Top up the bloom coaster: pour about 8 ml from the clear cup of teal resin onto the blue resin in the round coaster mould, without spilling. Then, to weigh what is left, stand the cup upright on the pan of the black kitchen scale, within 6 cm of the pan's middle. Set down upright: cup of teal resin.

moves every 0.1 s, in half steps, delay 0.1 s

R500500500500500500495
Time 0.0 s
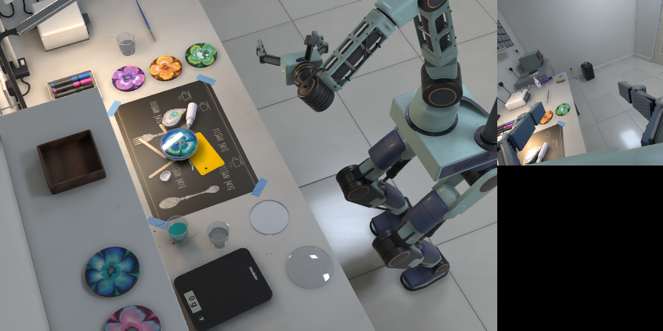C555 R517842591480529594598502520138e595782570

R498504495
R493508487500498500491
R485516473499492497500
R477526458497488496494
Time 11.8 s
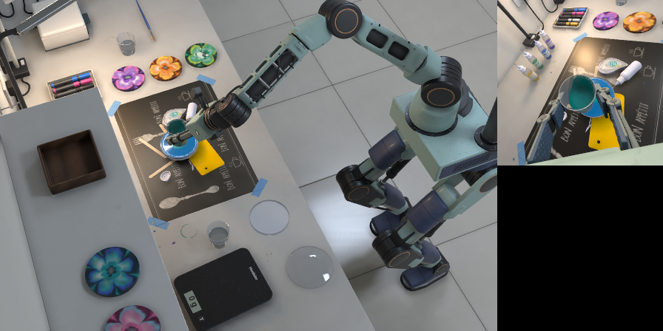C555 R441902561441572535557506582055e549815581

R500494504513500505500
R501496503508502502500
hold
R500500500500500500500
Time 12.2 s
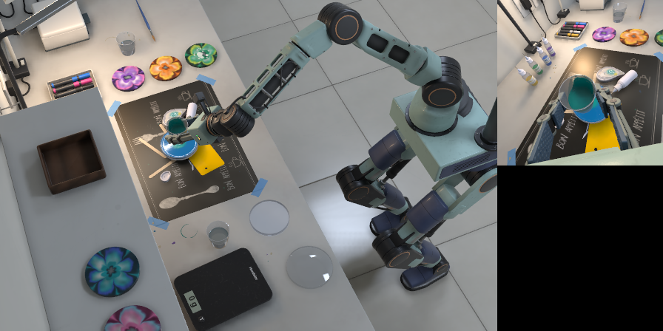C555 R441901561439567542557500582055e549815576

hold
hold
hold
hold
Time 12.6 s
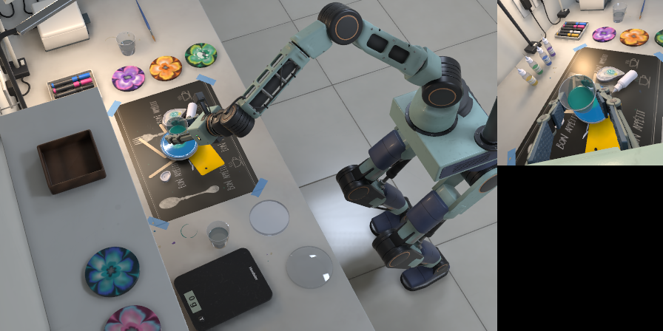C555 R441901561439567542557500582055e549815576

hold
hold
hold
hold
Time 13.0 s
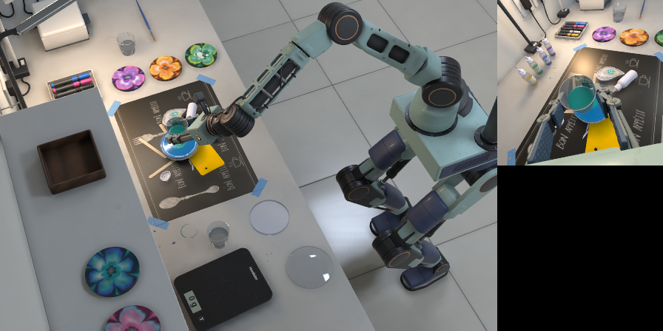C555 R441901561439567542557500582055e549815576

hold
hold
hold
hold
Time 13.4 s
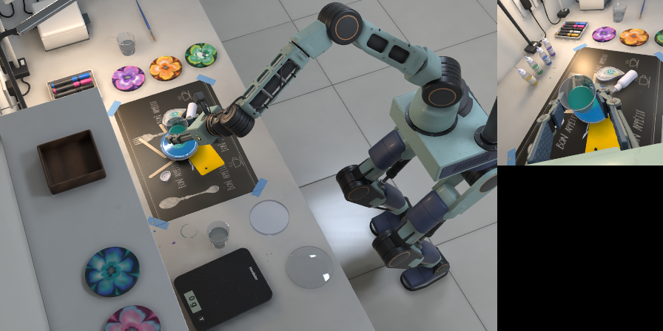C555 R441901561439567542557500582055e549815576

hold
hold
hold
hold
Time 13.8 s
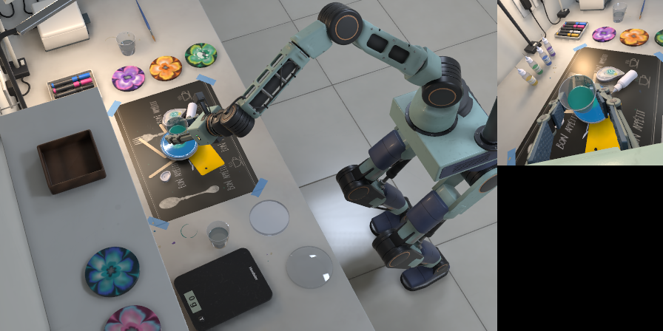C555 R441901561439567542557500582055e549815576

hold
hold
hold
hold
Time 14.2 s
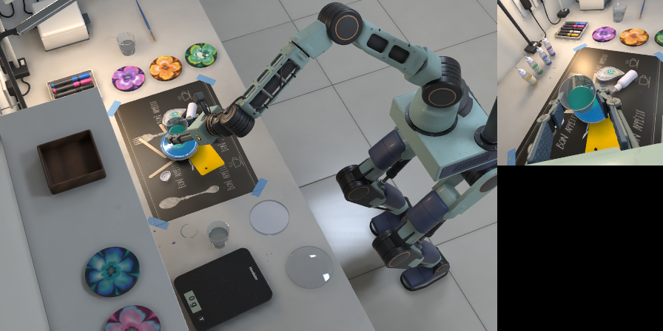C555 R441901561439567542557500582055e549815576

hold
hold
hold
hold
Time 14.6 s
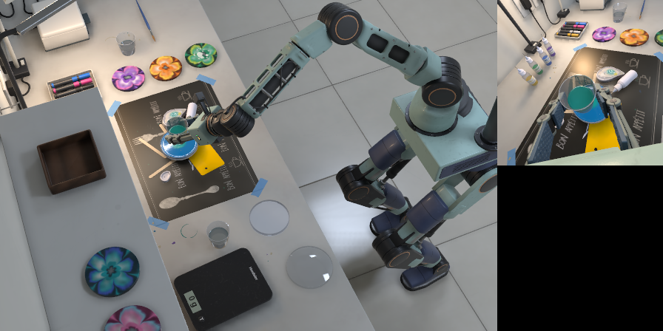C555 R441901561439567542557500582055e549815576

hold
hold
hold
hold
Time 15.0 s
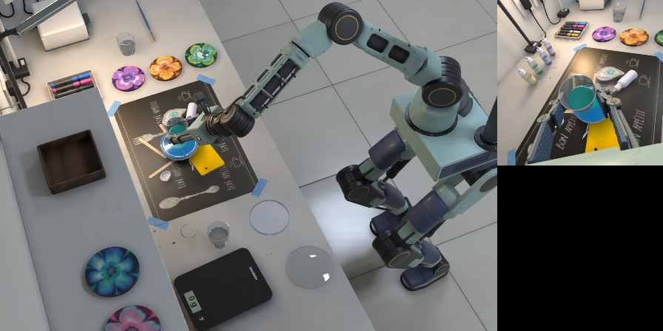C555 R441901561439567542557500582055e549815576

hold
hold
hold
hold
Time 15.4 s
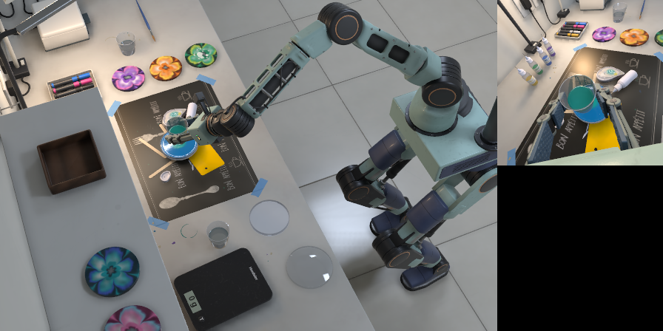C555 R441901561439567542557500582055e549815576

hold
hold
hold
hold
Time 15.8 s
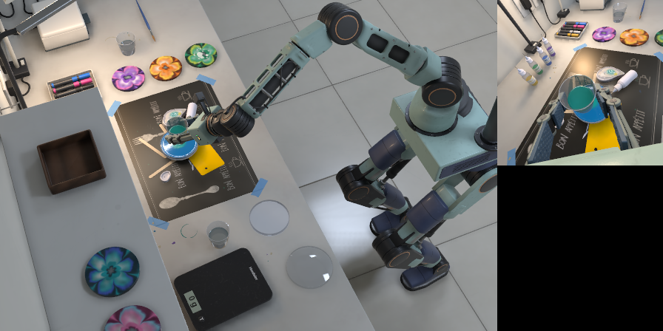C555 R441901561439567542557500582055e549815576

hold
hold
hold
hold
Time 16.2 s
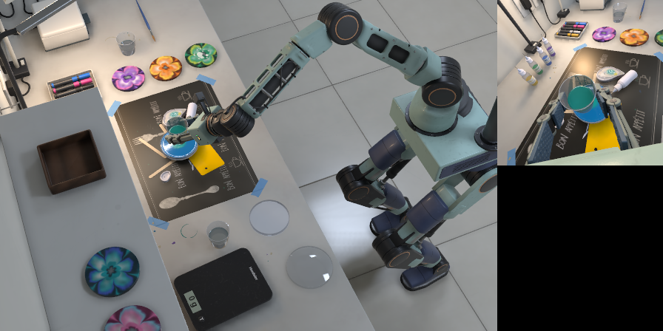C555 R441901561439567542557500582055e549815576

R499498490
R497494476500498500500
R496490452500494500500
R496484432500490500500
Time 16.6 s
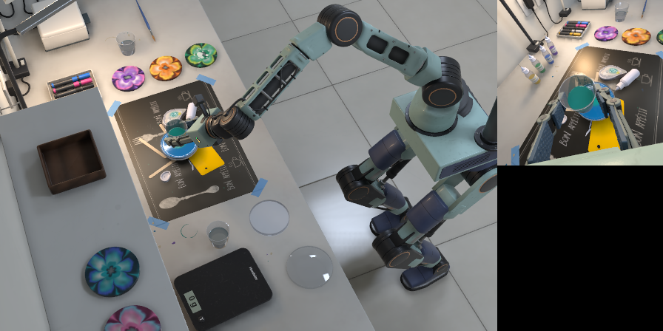C555 R441901559439567541556500583055e549816575

R499482410500486500500e495506472
R503480399500482500500e497506471
R507480395502480501500e504500468
R513482389499476502500e504498468
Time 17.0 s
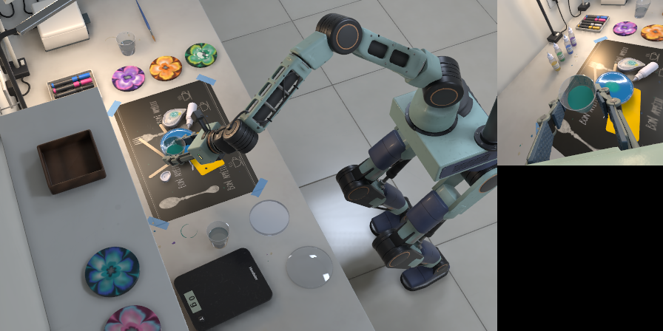C555 R441897537434567534546500589055e548817569

R517486393500474500500e505496473
R522486393500474500500e505496473
R526488391499472502500
R529492393500472500500
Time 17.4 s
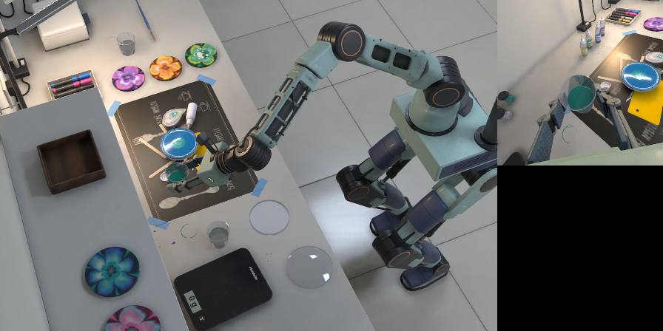C555 R445893513429567521528500596055e549816562

R533494395500472500500
R536494392498472499500e505502478
R541498395498472499500e504504477
R545504401500474500500e504504472
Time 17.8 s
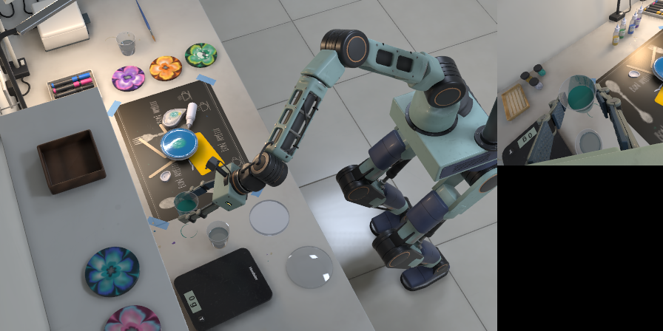C555 R452892490426567505507500600055e550816556

R549510402499478502500e504506468
R554516402499478502500e503510465
R559526409500482500500e504512463
R559536421500486500500e503516461
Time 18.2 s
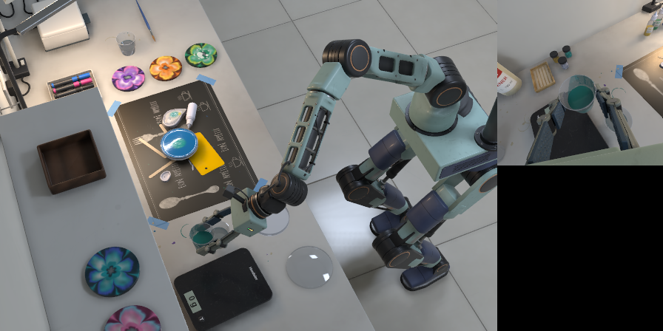C555 R463895468426567492490500599055e551818549

R558554436
R551568453498496499500
R534568471
R517560489
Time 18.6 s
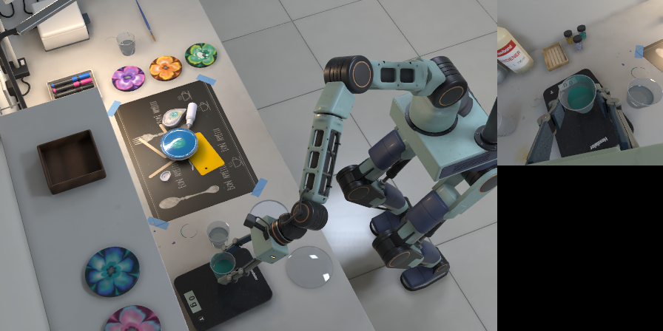C555 R475907455427567488484501599055e552822539

R507542495
R503524499
hold
hold
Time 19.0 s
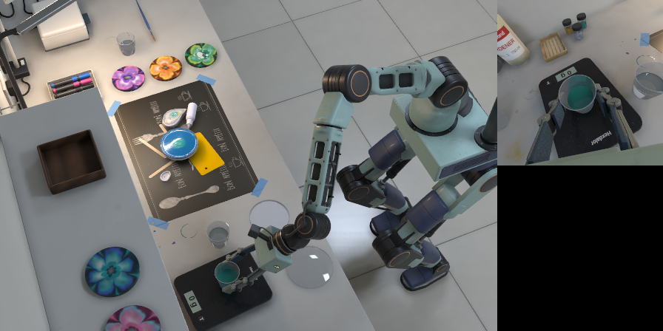C555 R476915454427567488484501599055e551826536

hold
R500500500
hold
R500502500
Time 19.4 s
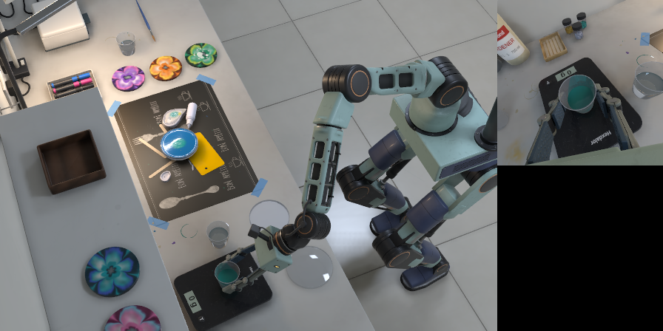C555 R477915454427567488484501599055e551826536

R500504500
R500506500
R500506500
R500506500
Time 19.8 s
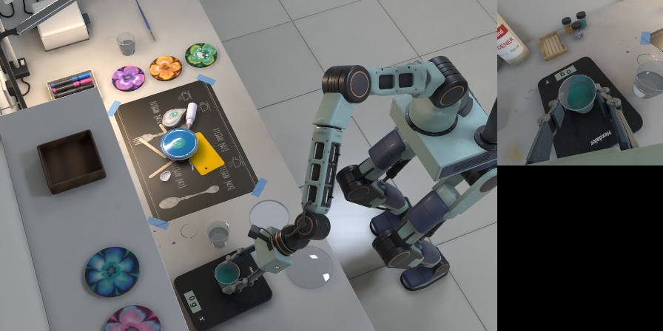C555 R476916454427567488484501599055e551827536

R500506500
R500506500e494510499
R500508500
R500500500
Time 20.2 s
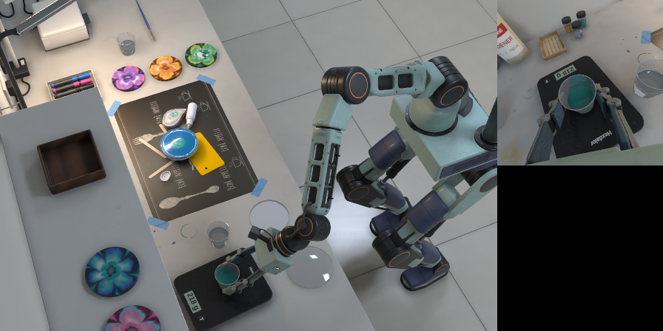C555 R476917454427567488484501599056e550828536

hold
hold
hold
hold
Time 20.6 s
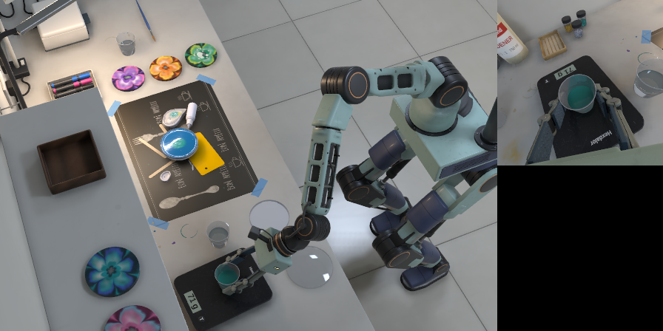C555 R476917454427567488484501599055e550828536

hold
R500498500502500501513
hold
hold
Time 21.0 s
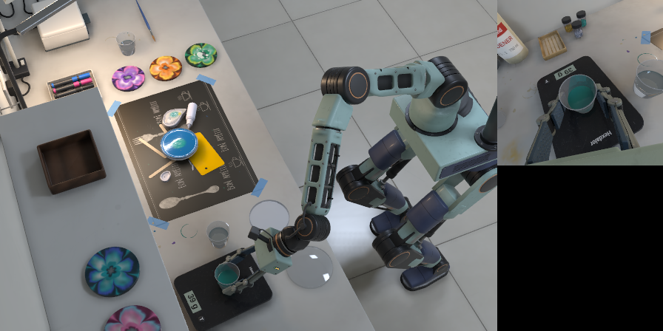C555 R476917454427567488484500599062e550828536

hold
R504498502500500500512
R508494502
R517484502500500500516
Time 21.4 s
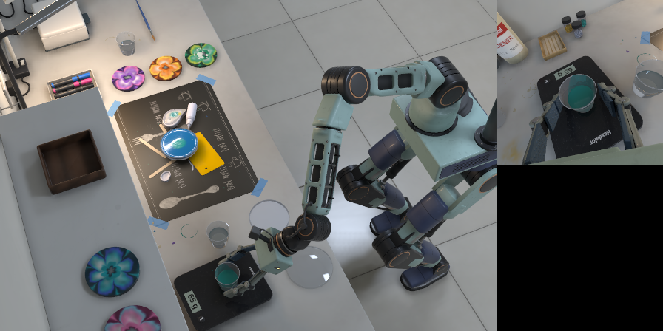C555 R477917454427567488484500599079e550827536

R529472505
R542458507
R550446509
R554438509
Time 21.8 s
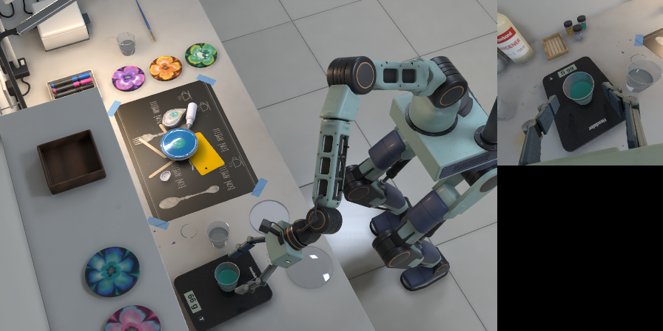C555 R484909455426567488484500599090e553821538

R557432508
R550436509
R540444506
R529458505
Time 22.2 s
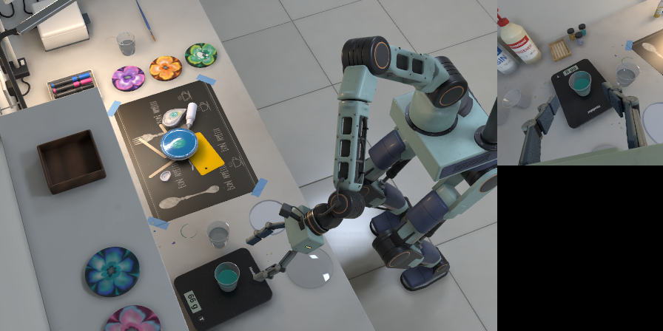C555 R496895457426567488484500599090e561809542

R520476502
R509486500
hold
R500498500
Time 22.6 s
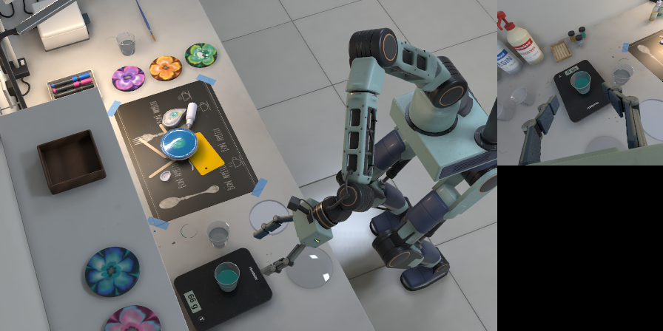C555 R499890458427567488484500599090e565805544

hold
hold
hold
hold
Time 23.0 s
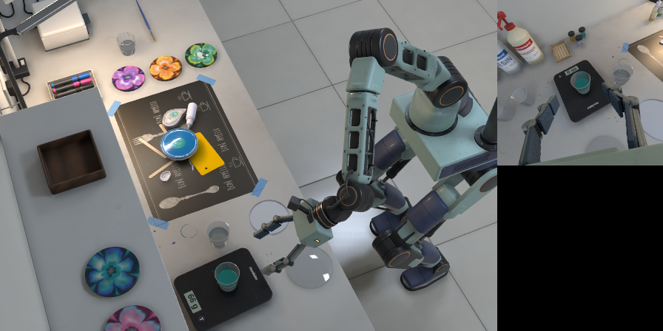C555 R499890458427567488484500599090e565804544

hold
hold
hold
hold
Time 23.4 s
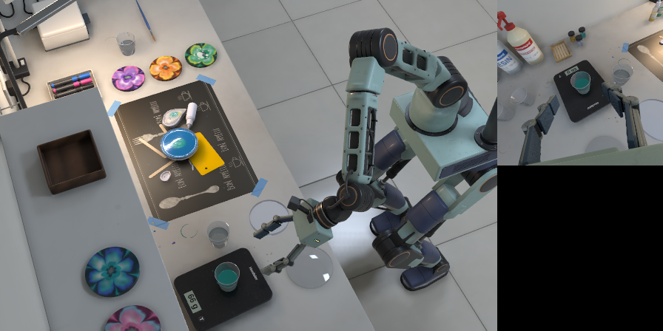C555 R499890458427567488484500599090e565804544

hold
hold
hold
hold
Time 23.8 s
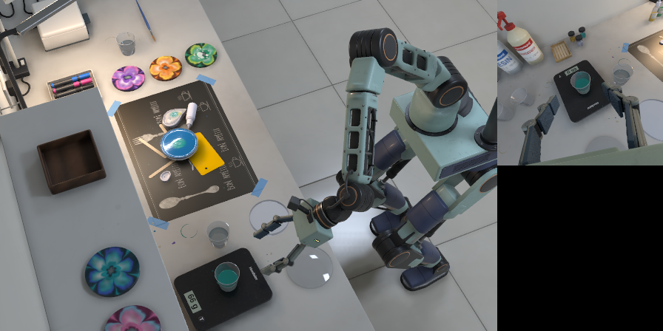C555 R499890458427567488484500599090e565804544

hold
hold
hold
hold
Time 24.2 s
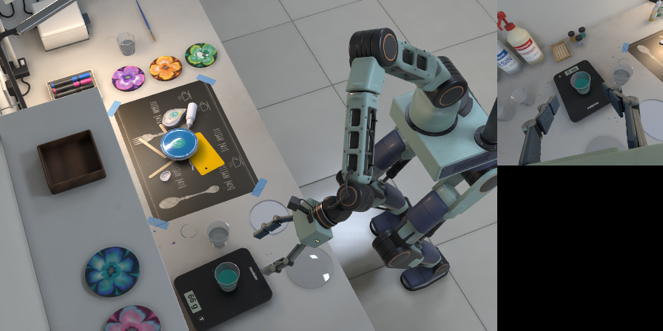C555 R499890458427567488484500599090e565805544

hold
hold
hold
hold
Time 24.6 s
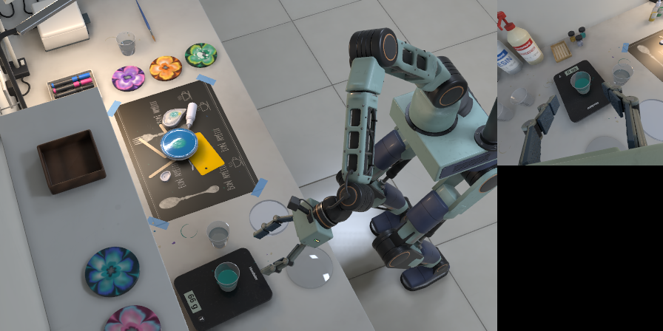C555 R499890458427567488484500599090e565804544

done
